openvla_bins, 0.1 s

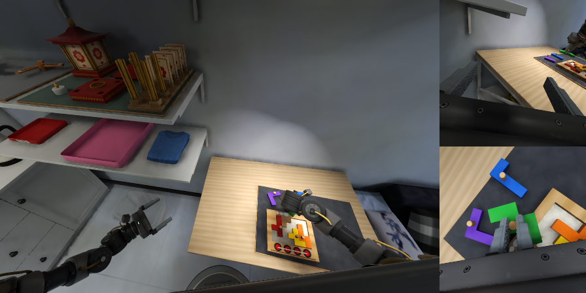R 377 301 788, 41 37 83, 62 56 -55, 12. L -269 299 718, 75 -42 51, 66 56 -50, 110. Base. Camera 882, 0 -70 -72

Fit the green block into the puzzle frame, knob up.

128 130 126 127 117 119 18 128 128 128 128 128 128 255 128 128 128
